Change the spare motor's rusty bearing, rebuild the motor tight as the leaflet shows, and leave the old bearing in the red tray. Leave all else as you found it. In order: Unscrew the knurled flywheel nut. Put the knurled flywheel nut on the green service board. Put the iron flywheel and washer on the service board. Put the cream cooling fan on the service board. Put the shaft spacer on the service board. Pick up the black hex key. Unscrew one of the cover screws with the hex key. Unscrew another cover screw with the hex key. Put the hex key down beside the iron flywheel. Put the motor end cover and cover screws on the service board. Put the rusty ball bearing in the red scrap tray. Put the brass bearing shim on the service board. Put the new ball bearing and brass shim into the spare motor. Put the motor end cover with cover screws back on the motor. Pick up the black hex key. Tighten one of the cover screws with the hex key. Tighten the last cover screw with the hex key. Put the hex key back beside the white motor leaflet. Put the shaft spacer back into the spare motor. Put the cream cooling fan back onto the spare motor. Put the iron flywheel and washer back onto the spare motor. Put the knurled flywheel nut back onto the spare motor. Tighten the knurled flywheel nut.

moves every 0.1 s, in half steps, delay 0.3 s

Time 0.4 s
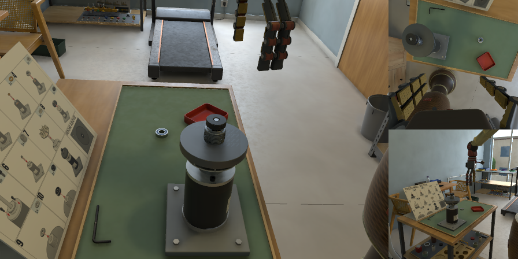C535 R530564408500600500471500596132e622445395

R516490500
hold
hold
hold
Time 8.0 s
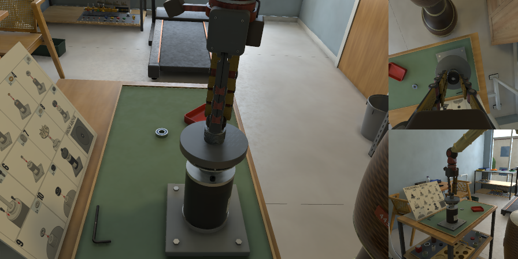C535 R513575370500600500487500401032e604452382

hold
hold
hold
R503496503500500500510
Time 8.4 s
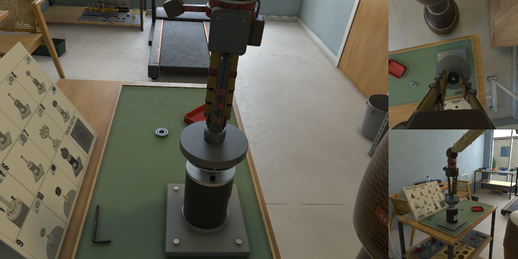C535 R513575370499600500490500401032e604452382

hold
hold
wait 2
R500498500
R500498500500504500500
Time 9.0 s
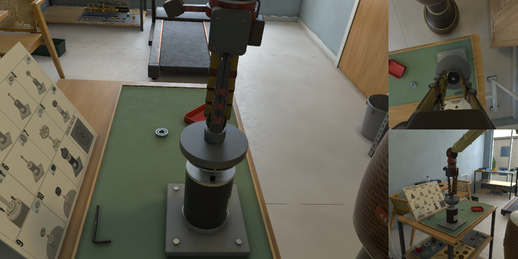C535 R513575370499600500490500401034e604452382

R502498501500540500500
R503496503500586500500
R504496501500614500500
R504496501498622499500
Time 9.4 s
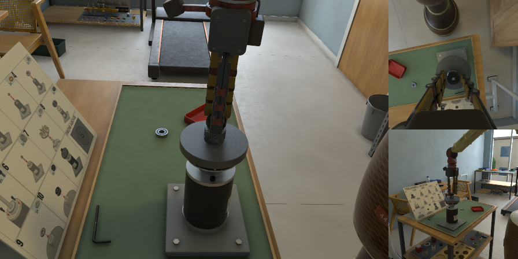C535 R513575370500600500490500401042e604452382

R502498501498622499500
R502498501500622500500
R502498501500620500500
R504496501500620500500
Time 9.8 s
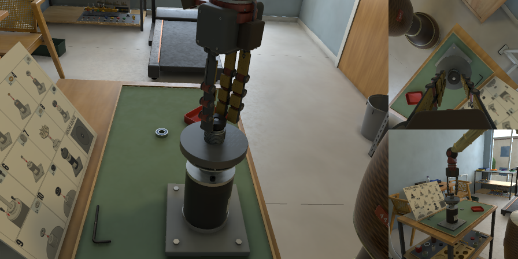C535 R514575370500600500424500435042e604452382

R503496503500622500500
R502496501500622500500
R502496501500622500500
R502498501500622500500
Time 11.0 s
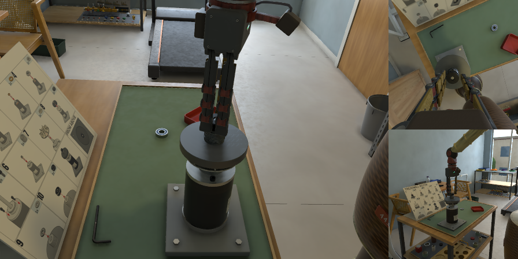C535 R514575370500600500529500596042e604452382

R504498501499622502500
R503496503499622502500
R502496501498622499500
R502496501498620499500
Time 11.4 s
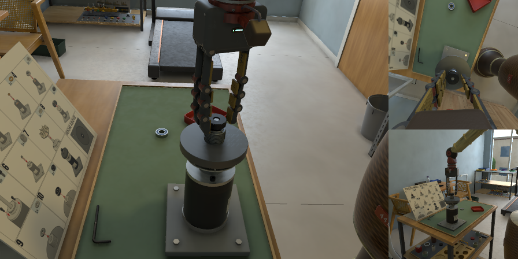C535 R513575370500600500596500527042e604452382

R502498501500620500500
R502498501500618500460
R503496500500582500460
R503496500500534500460
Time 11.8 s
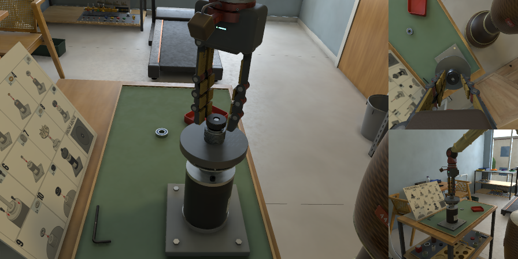C535 R514575370500600500581500441042e604452382

hold
R502498501500500500461
hold
hold
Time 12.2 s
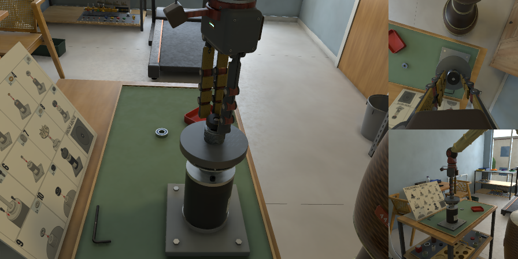C535 R514575370500600500535500406038e604452382

hold
hold
hold
R502498501499496502500
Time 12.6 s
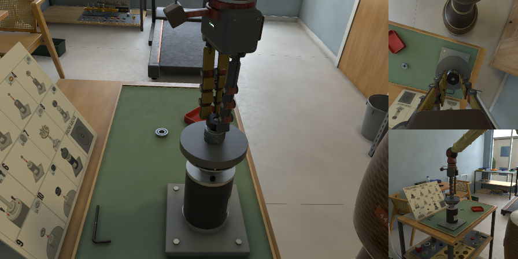C535 R514575370500600500534500406032e604452382

R502498501499460502500
R502498501500412500500
R502498501500386500500
R502498501502380501500
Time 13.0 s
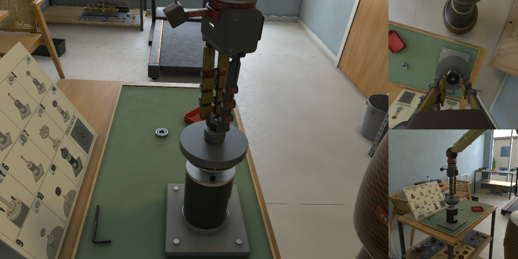C535 R514575370500600500535500406031e604452382

R503498500502378501500
R503498500500378500500
R503498500500378500500
R506498499499378502500
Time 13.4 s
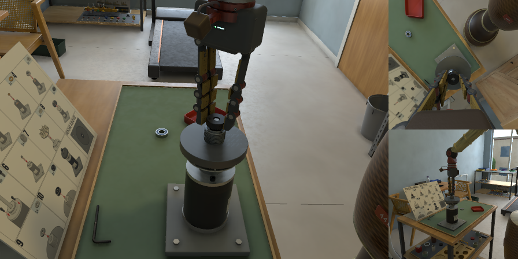C535 R513575370500600500589500455031e604452382

R506498499500378500500
R506498499500378500500
R507498501500378500500
R507498501500378500500
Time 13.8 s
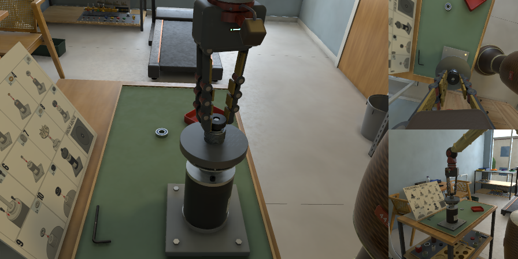C535 R513575370500600500595500532031e604452382

R507498501500378500500
R509498502501380498500
R509498502501380498500
R509498502501378498500
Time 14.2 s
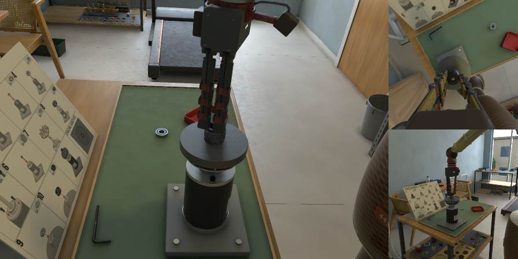C535 R513575370499600500523500597031e604452382

R509498505503378500500
R509498505503378500500
R508498506503378500500
R506498505503378500500
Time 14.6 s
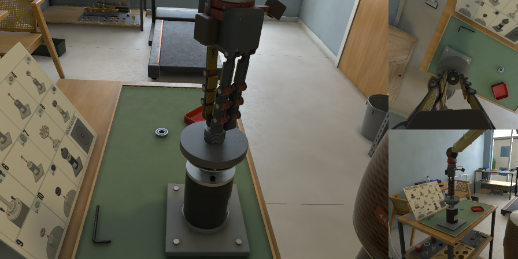C535 R513575369499600499439500579031e605452382

R506498505504378501500
R506498505504378501500
R505498507502380501500
R505496507500380500500
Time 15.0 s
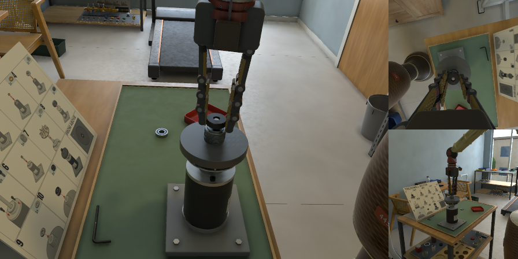C535 R513575369500600498400500501031e604452382

R503496505502378501500
R503498505502380501500
R502498504502418501500
R502498504500466500500
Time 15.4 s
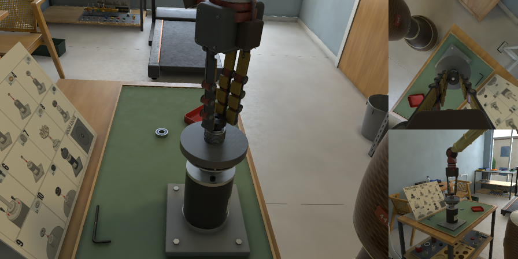C535 R514575369500600499436499423031e604452382

hold
hold
R502498504501502498510
hold
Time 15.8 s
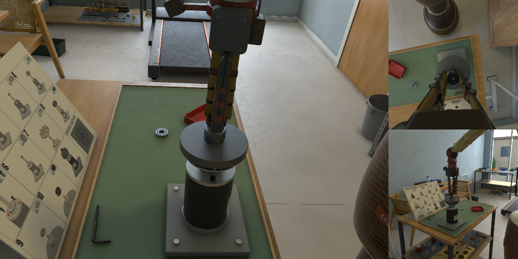C535 R514575370500600499490499400031e605452382

hold
hold
hold
R502496501
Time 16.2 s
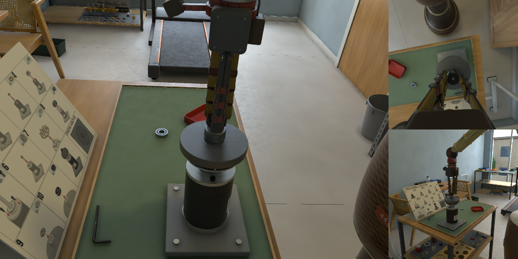C535 R514575370500600500490500400031e604453382

R502496501500502500500
R503496500499540502500
R503496500499588502500
R502496501500614500500
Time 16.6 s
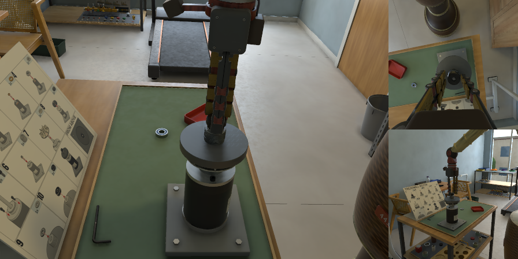C535 R514575370500600500490500401042e604453382

R502496501500620500500
R502498501500622500500
R502498501500622500500
R502496501500622500500
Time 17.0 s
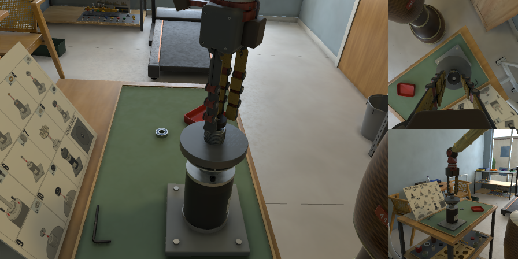C535 R514575370500600500441500419042e604453382

R503496500498622499500
R503498500498622499500
R503498503500620500500
R503498503500620500500
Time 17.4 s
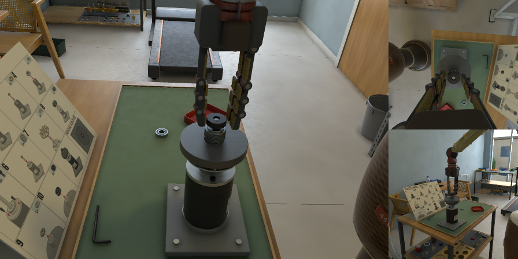C535 R513575370500600500401500485042e604453382

R502496501500622500500
R502496501500622500500
R502496501500622500500
R503498500499622502500
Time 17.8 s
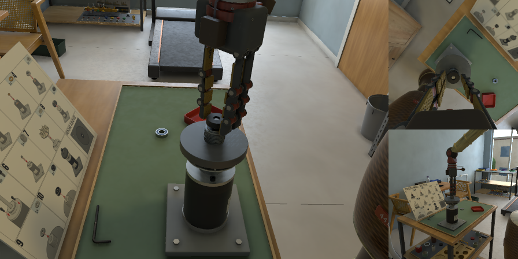C535 R514575370500600500426500567042e604453382

R503498500499620502500
R503496503498620499500
R502496501498622499500
R502498501500622500500
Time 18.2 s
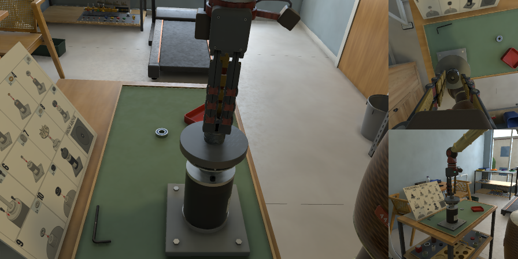C535 R513575370500600500518500598042e604453382

R502498501500622500500
R504496501499620502500
R504496501499620502500
R502496501500622500500
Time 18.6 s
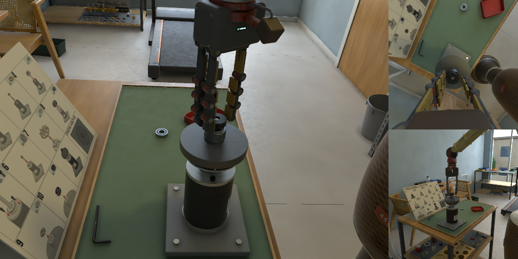C535 R513575370500600500582500557042e604453382

R502496501498622499500
R502498501500622500500
R502498501500618500460
R503496500499580502460
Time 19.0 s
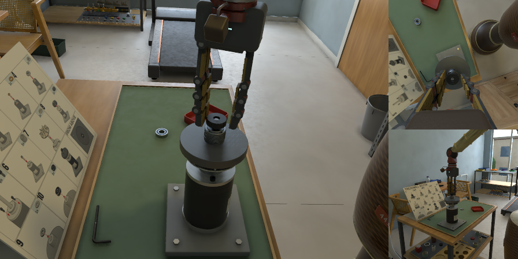C535 R514575370500600500596500471042e604453382

R503496500499534502460
Re485498496
R502498501
R502498501500498500460
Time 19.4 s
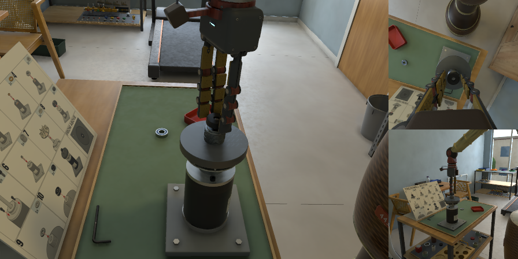C535 R514575370500600500537500407042e605453382

hold
R502498501500500500500
hold
hold
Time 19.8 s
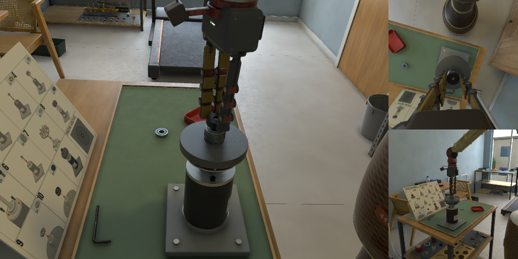C535 R514575370500600500535500406033e604452382

R502498501500496500500
R502498501500460500500
R502498501500412500500
R502498501502386501500
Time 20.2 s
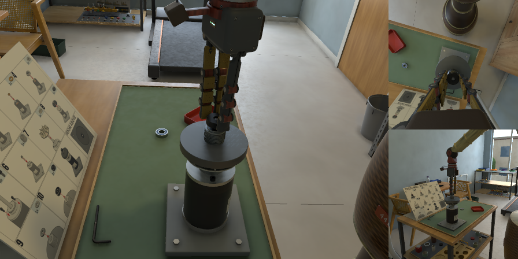C535 R514575370500600500535500406032e604452382

R502498501502380501500
R502498501502378501500
R503498500502378501500
R503498500502378501500
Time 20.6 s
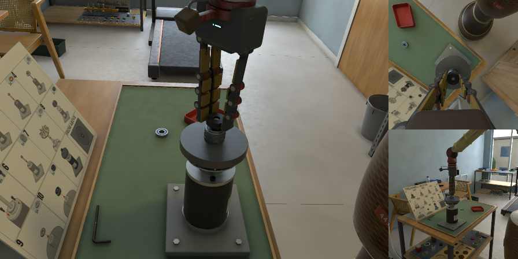C535 R514575370500600499577500437031e604452382

R504498501500378500500
R506498499500378500500
R506498499500380500500
R507498501500380500500
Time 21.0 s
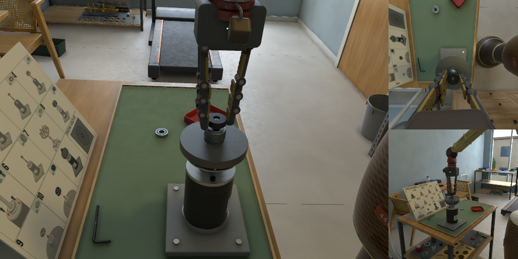C535 R513575370500600500598500521031e604452382

R507498501500378500500
R507498501500378500500
R507498501501378498500
R509498502501378498500
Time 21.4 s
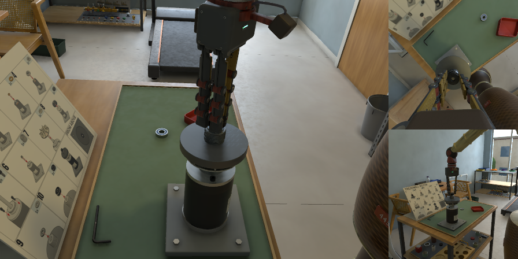C535 R513575370499600500545500589031e604452382

R507498503501378498500
R507498503501378498500
R507498503503378500500
R507498503503378500500
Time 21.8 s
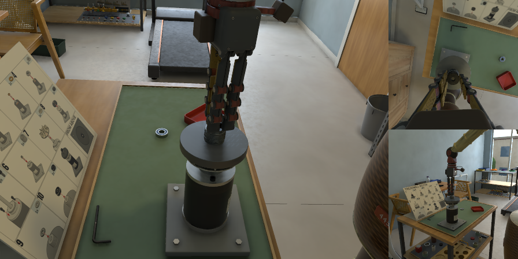C535 R513575370499600499458500591031e605452382

R506498505503378500500
R506498505503380500500
R506498505503380500500
R505498507502378501500
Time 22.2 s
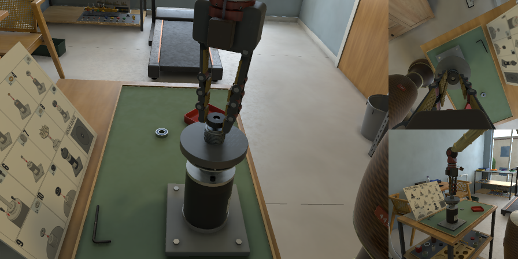C535 R513574369499600499403500523031e605452382

R505496507502378501500
R503496505502378501500
R503496505502382501500
R503498505502418501500
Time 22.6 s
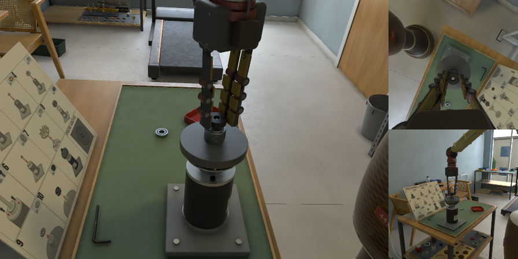C535 R513574369500600499421500439031e605452382

R502498504500466500500
hold
hold
R502498504500500500510
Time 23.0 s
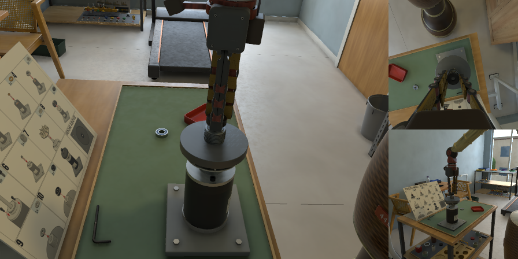C535 R514574370500600500487500401031e605452382

hold
hold
hold
hold
hold
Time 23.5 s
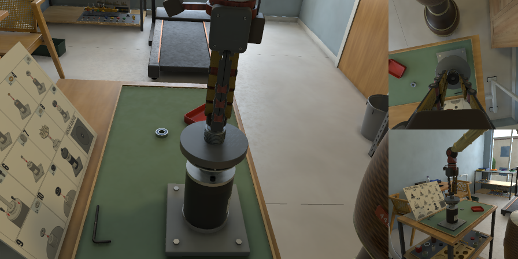C535 R514574370500600499491499400032e604453382

R503496500502504501500
R503496500500540500500
R503496500500588500500
R502496501500616500500
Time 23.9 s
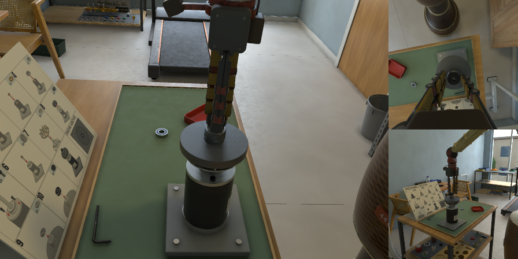C535 R514575370500600499490499400042e604453382

R502496501500620500500
R502496501500622500500
R502498501500622500500
R502498501499622502500
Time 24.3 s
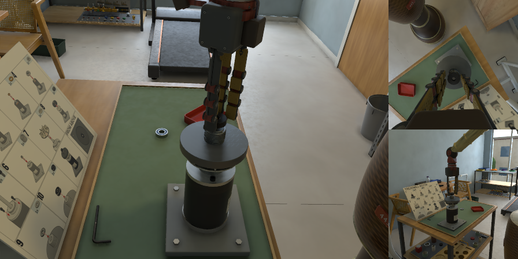C535 R514574370500600500441500419042e604453382

R502498501499620502500
R503496503500620500500
R503496503498622499500
R503496500498622499500
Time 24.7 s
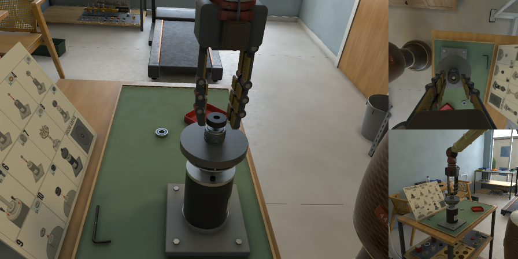C535 R513575370500600500400500496042e605453382

R503498500500622500500
R502498501500622500500
R502496501500620500500
R503496503498620499500
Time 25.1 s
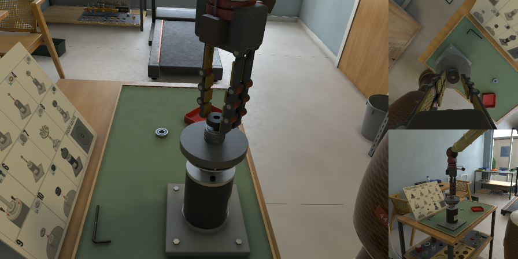C535 R514574370500600500434500575042e605453382

R503498503500622500500
R502498501500622500500
R503496500499622502500
R503496500499622502500
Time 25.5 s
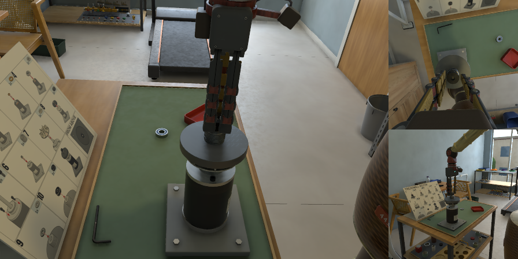C535 R514574370500600500518500598042e604453382

R502496501500620500500
R502496501498620499500
R502498501499622502500
R502498501500622500500
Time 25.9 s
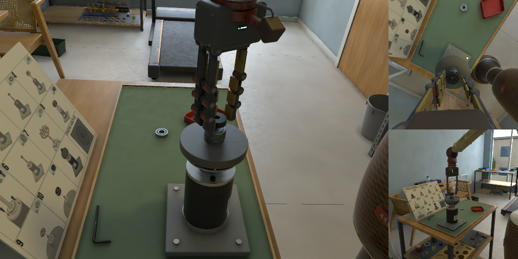C535 R514574370500600500588500547042e605453382

R504496501500620500500
R503496500500620500500
R502498501499618502460
R502498501499582502460
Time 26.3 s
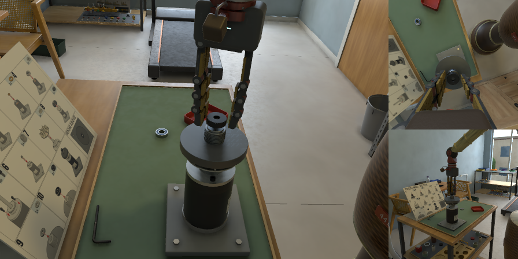C535 R514575370500600500592500461042e604453382

R502496501500534500460
hold
R502496501500500500500
R502498501500500500465
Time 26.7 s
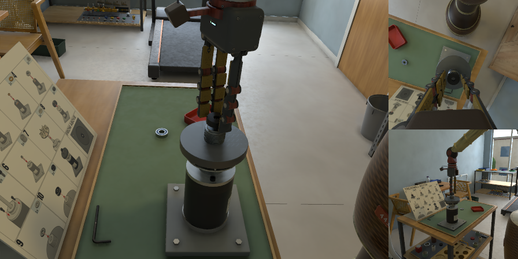C535 R514575370500600500541500409042e605453382

Re488494498
hold
hold
hold
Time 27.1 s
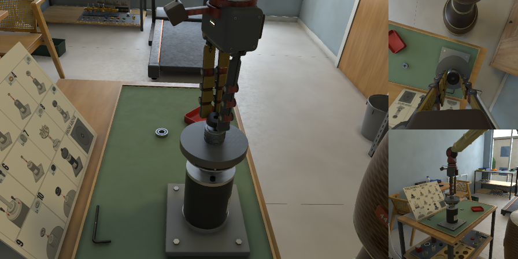C535 R514574370500600500535500406032e604453382

R503498503500496500500
R503498503500460500500
R503498503500412500500
R502498501500386500500
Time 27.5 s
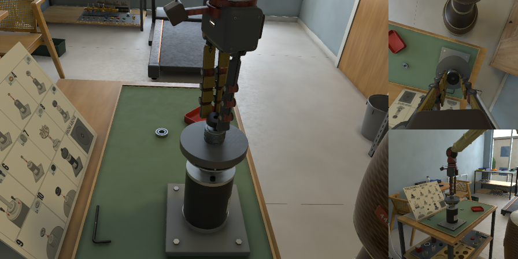C535 R514574370500600500535500406032e604452382

R502498501500380500500
R502498501500378500500
R503498500500378500500
R503498500500378500500
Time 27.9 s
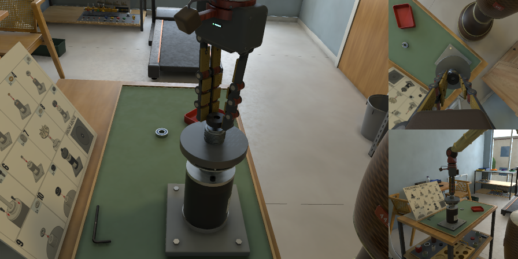C535 R514574370500600500570500429032e604452382

R504498501500378500500
R506498499500378500500
R506498499500378500500
R506498499500378500500
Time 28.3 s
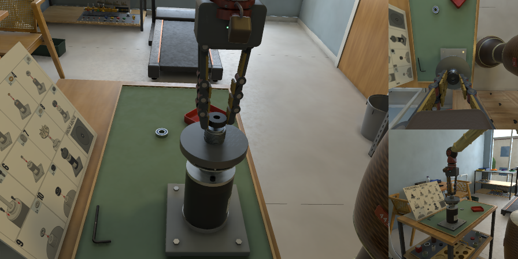C535 R513574370500600500598500521032e604452382

R507498501500378500500
R507498501500380500500
R507498501501380498500
R509498502501378498500
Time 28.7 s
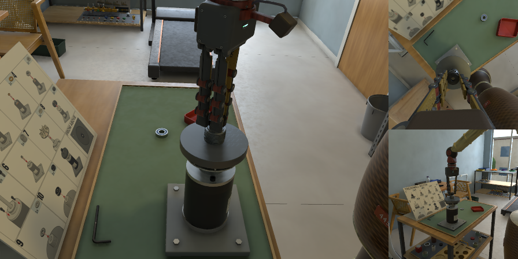C535 R513574370500600500554500584032e604452382

R507498503501378498500
R507498503501378498500
R507498503503378500500
R507498503503378500500
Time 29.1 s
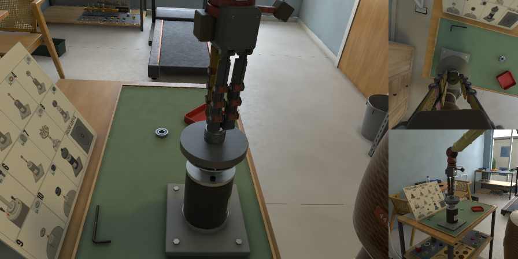C535 R513574370499600499458500591031e605452382

R506498505503378500500
R506496505503378500500
R506496505503378500500
R506496505502378501500
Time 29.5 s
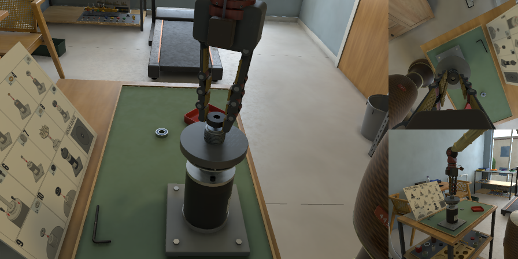C535 R513574369499600499403500524031e605452382

R505496504502380501500
R505496504502380501500
R503496505502382501500
R503496505500418500500
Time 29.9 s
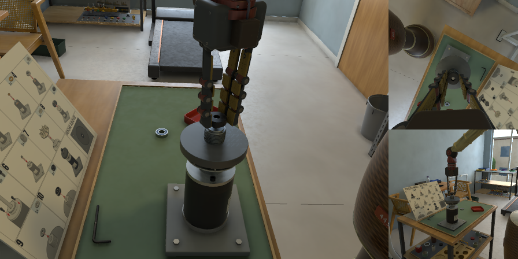C535 R513574369500600499421499439031e605452382

R503498505500466500500
hold
hold
R502498501500500500500
